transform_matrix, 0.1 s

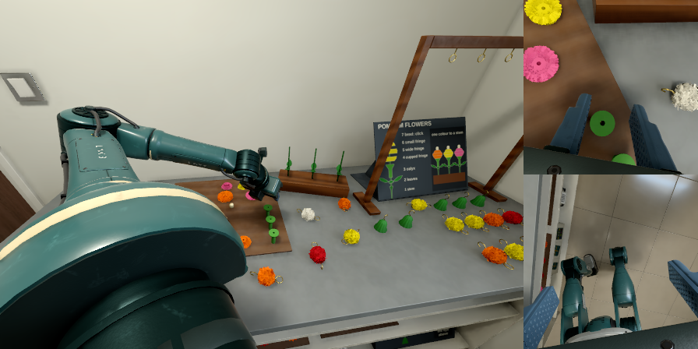R 388 -151 374, 0 0 -100, 0 -100 0, 110. L 395 471 96, 53 24 -82, 43 -90 2, 40. Base. Head 55 32. Camera 81 73 497, 49 69 -54, 82 -58 0
right matrix: 1.000 0.000 -0.001 0.388 0.000 -1.000 0.000 -0.151 -0.001 0.000 -1.000 0.374; gripper: 0.110
left matrix: 0.734 0.429 0.526 0.395 0.360 -0.903 0.235 0.471 0.576 0.017 -0.817 0.096; gripper: 0.040
base: 0.000 0.000 0.000
head: 0.955 0.565

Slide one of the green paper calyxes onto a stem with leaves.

right matrix: 1.000 0.000 0.000 0.388 0.000 -1.000 -0.001 -0.151 0.000 0.001 -1.000 0.374
left matrix: 0.743 0.414 0.526 0.385 0.351 -0.910 0.220 0.466 0.570 0.021 -0.822 0.082
